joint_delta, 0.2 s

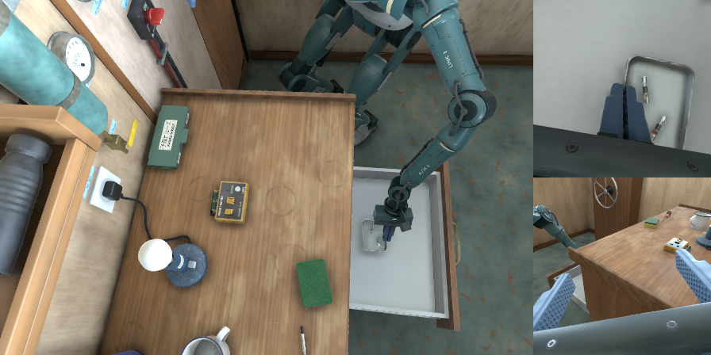R joints 42 22 -3 113 -80 83 -42, 435 -91 1052, 12 98 -14, 96 -7 28, 110. L joints 37 67 -94 68 22 -24 -73, 378 602 490, 38 37 -84, 70 -72 0, 2. Torso joints 252. Camera 729 597 1676, -14 -33 -93, -78 62 -11

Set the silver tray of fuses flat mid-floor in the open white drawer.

R499500500500500500499500 L470448510424472528528499
